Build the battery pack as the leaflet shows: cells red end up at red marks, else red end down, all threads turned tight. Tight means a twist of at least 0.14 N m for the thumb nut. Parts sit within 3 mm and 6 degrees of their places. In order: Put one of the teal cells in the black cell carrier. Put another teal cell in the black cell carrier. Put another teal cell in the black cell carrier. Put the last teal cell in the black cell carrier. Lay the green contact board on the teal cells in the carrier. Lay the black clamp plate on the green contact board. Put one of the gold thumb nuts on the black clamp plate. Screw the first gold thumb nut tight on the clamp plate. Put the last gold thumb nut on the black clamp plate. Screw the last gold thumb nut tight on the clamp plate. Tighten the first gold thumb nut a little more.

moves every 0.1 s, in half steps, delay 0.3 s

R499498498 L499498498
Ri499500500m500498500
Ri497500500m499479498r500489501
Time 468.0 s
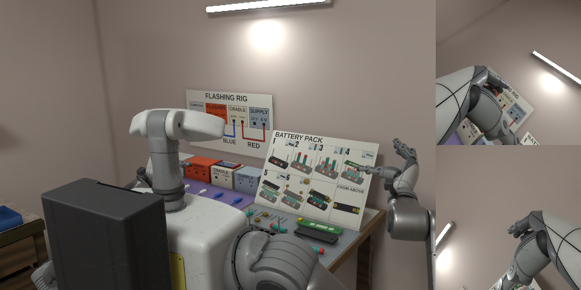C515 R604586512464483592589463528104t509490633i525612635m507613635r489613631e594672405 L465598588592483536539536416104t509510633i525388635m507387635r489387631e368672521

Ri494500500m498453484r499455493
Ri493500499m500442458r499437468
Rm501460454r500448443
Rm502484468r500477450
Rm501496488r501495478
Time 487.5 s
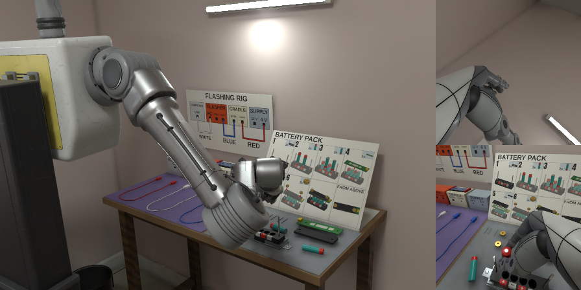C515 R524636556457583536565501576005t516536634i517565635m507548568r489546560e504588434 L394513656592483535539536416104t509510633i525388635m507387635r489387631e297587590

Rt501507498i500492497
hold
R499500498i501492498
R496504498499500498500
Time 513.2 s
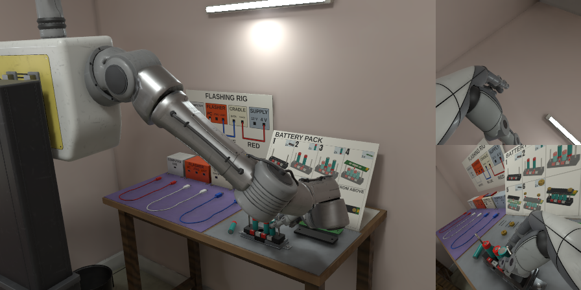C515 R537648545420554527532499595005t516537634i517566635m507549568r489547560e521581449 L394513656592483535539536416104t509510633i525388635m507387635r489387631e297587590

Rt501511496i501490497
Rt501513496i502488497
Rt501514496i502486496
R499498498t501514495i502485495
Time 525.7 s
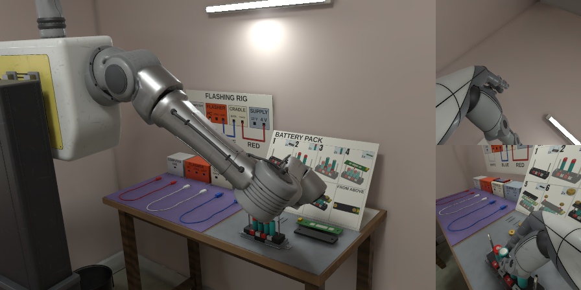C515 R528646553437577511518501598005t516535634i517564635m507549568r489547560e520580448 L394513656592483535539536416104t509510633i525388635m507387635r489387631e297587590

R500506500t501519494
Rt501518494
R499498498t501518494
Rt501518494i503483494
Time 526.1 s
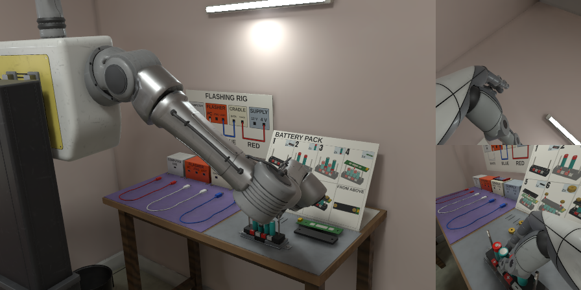C515 R529648553437577511518501598005t516535634i517564635m507549568r489547560e520581449 L394513656592483535539536416104t509510633i525388635m507387635r489387631e297587590

Rt501519494
Rt501518494
Rt501519493
Rt501519493
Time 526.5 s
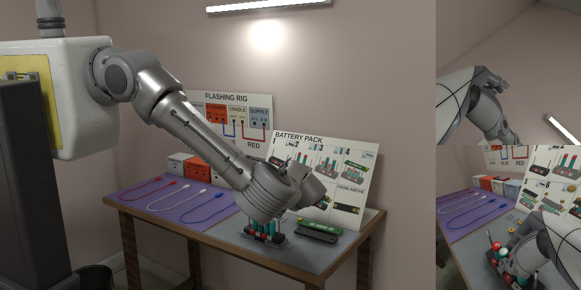C515 R529648553437577511518501598005t516535634i517564635m507549568r489547560e520581449 L394513656592483535539536416104t509510633i525388635m507387635r489387631e297587590

Rt500509497i501491497
Rt500499500i500499500
Ri500501500
hold
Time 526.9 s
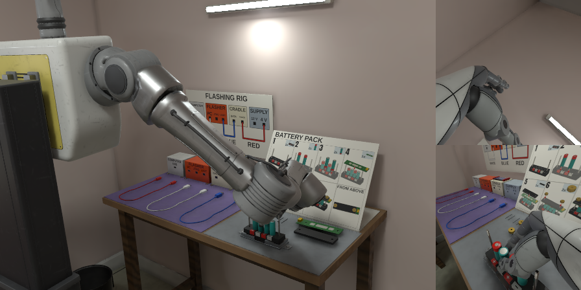C515 R529648553437577511518501598005t516536634i517564636m507549568r489547560e520581449 L394513656592483535539536416104t509510633i525388635m507387635r489387631e297587590

Rt500499500i500501500
hold
R497498500t499495500i499505500m500500501
Rt499492500i499510499m500500502r500498505
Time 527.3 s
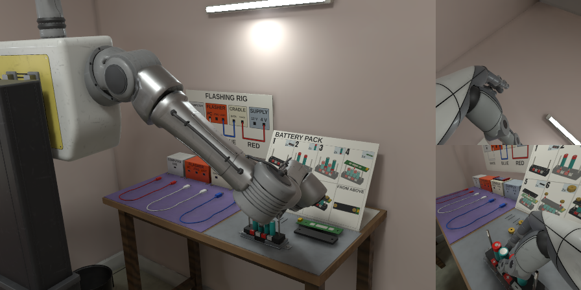C515 R529648553437577511518501598008t516534634i517566636m507549568r489547560e520581449 L394513656592483535539536416104t509510633i525388635m507387635r489387631e297587590

Rt498490500i499512499m500499507
Rt499491500i500510500m500499505r500499506
Rt499496500m500499508r500499506
Rm500500506
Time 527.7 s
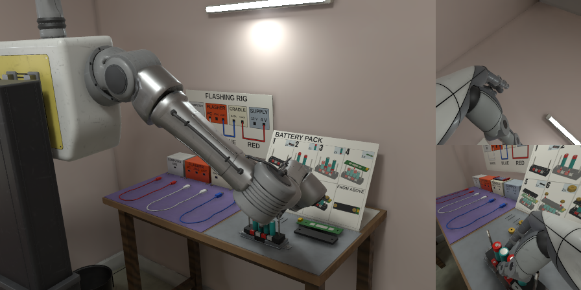C515 R529648553437577511518501598017t515527634i516573635m507548569r489546563e520581449 L394513656592483535539536416104t509510633i525388635m507387635r489387631e297587590

Rr500499504
Rr500499502
Rm500500501
hold
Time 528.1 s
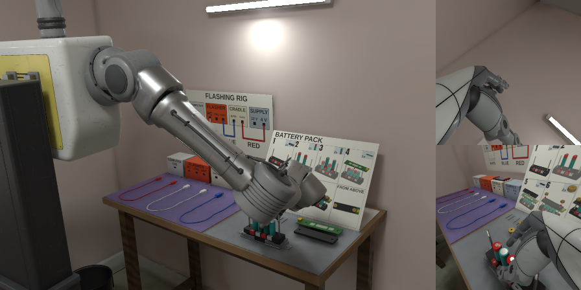C515 R528648553437577511518501598027t514521634i516580636m507547579r489544570e520581449 L394513656592483535539536416104t509510633i525388635m507387635r489387631e297587590

R499492498
R500478500
R506458501500502497500
R511438502498504494500
R532434506497510485500
R558442515494520475500
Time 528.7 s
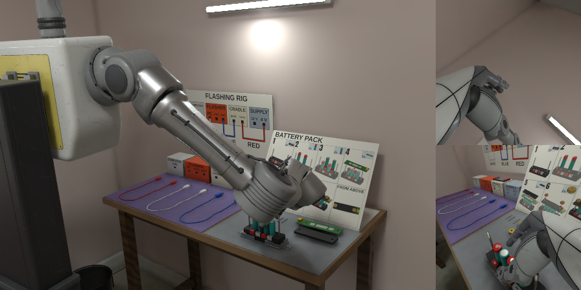C515 R529646553437577511518501598027t514521634i516580636m507547580r489543571e520581448 L394513656592483535539536416104t509510633i525388635m507387635r489387631e297587590

R575466522492526466500
R585496527490528463500
R586522529487528462500
R585538527484528462500
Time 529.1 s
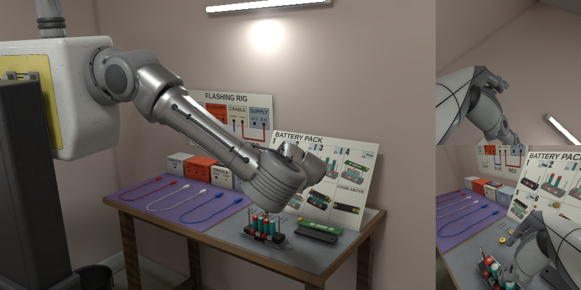C515 R536635555447584513526502597027t514521634i516581636m507547580r489543571e525573445 L394513656592483535539536416104t509510633i525388635m507387635r489387631e297587590

R582550527483528463500
R578558525484526465500
R567560523485524469500
R556556519485520473500
